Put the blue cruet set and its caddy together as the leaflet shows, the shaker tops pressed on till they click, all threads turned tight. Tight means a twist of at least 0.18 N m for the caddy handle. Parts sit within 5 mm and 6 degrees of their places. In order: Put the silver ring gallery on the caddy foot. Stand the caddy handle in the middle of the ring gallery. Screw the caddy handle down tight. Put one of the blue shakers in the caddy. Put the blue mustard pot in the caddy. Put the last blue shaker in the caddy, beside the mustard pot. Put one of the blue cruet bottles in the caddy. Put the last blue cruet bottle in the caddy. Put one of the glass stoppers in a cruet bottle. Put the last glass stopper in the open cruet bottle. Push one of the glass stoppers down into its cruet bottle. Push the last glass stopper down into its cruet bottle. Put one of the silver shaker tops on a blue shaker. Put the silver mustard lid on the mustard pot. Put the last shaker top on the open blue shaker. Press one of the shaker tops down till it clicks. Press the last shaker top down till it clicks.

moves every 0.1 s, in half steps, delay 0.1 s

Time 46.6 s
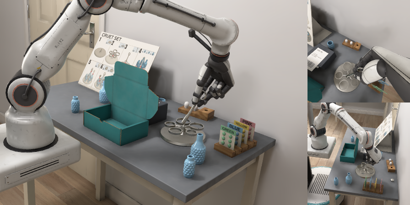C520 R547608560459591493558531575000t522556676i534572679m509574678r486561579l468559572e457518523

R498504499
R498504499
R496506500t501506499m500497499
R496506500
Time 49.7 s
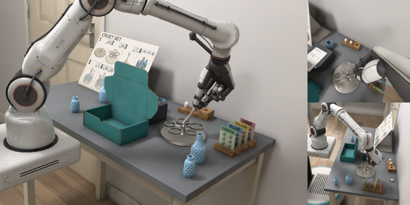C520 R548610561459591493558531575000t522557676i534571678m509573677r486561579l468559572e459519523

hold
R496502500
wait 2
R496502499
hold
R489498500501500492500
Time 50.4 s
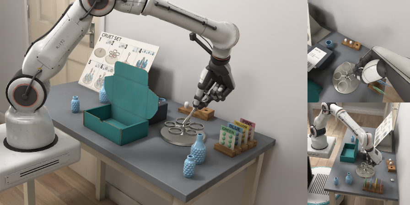C520 R548610561460591493558531575000t522557676i534571678m509572677r486561579l468559572e459519523

R480494501500500483500
R465490501498500471500
R459490501497500463500
R454492501497500458500
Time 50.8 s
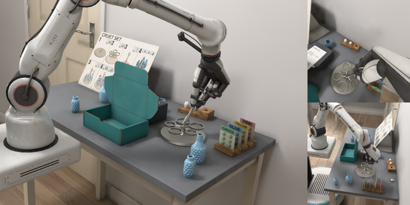C520 R545609561474596493563522575000t521557676i534571678m509573677r486561579l468559572e449513523

R454494501498500461500
R461498500500500468500
R472500500499500474500
R485504500500500485500
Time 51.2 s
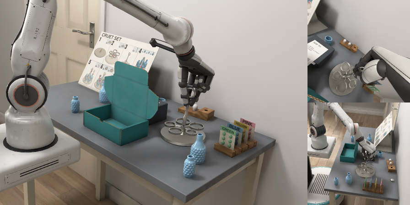C520 R538609561501600492566505575000t522557676i534571678m509572677r486561579l468559572e427505520

R493504502500500494500
R499504502501504498500
R499506502500512500500
R499506502499522502500
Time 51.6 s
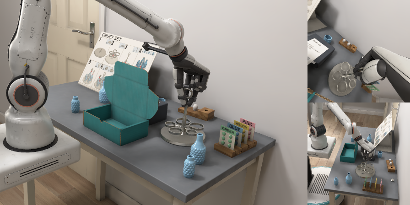C520 R537610561507599492569501573000t521555677i534570678m509572677r486561579l468559572e421504519

R501506503499532502500
R501506503499536502500
R499506502500536500500
R500506500500536500500
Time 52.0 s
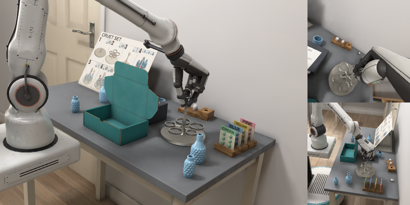C520 R537610561504599491584502555000t521555677i534569677m509572677r486561579l468559572e418503519

R502506501497536501500
R502506501497538501500
R502506501498538499500
R502504501498538499500
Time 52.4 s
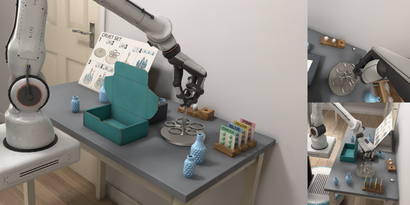C520 R536610562502599490594502534000t520555677i534569677m509572677r486561579l468559572e417503520

R503504499497538501500
R503504499499534502500
R503504499498526499500
R503504499498516499500
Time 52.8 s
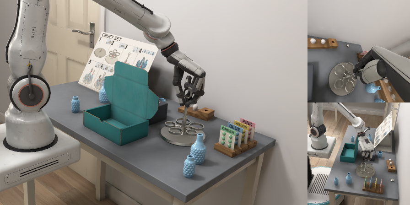C520 R536610562499600490600502506000t520555677i533568677m509573677r486561579l468559572e418503521

hold
hold
R500504500500514500500
R500504500500528500500
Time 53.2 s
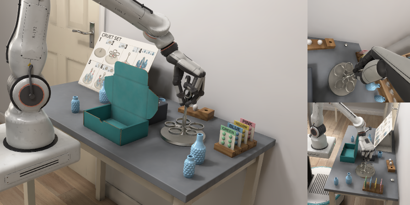C520 R536610562499599490600501500000t520556677i533568677m509573677r486561579l468559572e419503522

R500504500499534502500
R502504501499536502500
R501504498499538502500
R501504498497538501500
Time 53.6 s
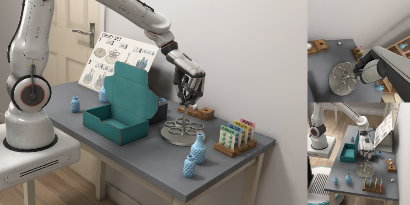C520 R536610562496600491597502476000t520556676i534569677m509573678r486561579l468559572e422504524

R501504498497536501500
R501504498500532500500
R501504498500524500500
R501504498499518502500
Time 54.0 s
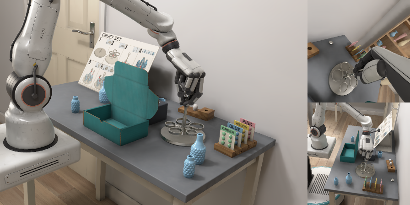C520 R536610562494600492588502453000t520556676i534569677m509574678r486561579l468559572e426505528

R501500498499510502500
R501498498
R501494498
R499492497
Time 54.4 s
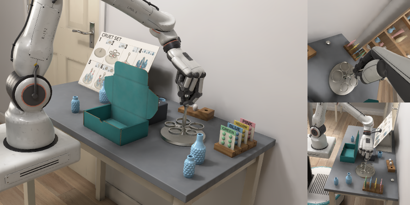C520 R536610562493599492586502448000t520556676i534569677m509574678r486561579l468559572e428506529

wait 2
R501494498i499497499m500496498
Rt501499499i500505501m500503499r500499502l501499502
Rt501485500i502519502m500517500r500499506l501498507
Rt501476501i501529501m500521500r500495510l501498508
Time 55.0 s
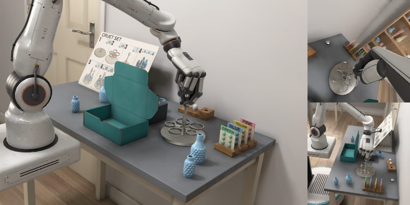C520 R536609562493599492585502448000t521556676i534571678m509576678r486560581l469558573e428506529

R499496497t500478501i500525500m500524500r500497510l501498509
Ri498516499m500513500
Ri499506499r500500503l501499504
Rr500500502
